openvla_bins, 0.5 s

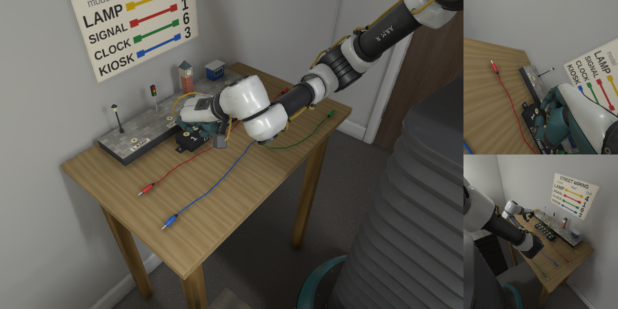R -86 -53 838, -6 42 90, -94 -32 9, 6, tips 17 32 107, 18 62 108, 6 43 74, -10 40 66, -21 39 60. Base. Camera 633, -1 -73 -69

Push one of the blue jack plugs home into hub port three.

118 168 97 61 132 157 16 128 128 128 128 128 128 128 128 128 128 128 128 128 128 128 128 128 128
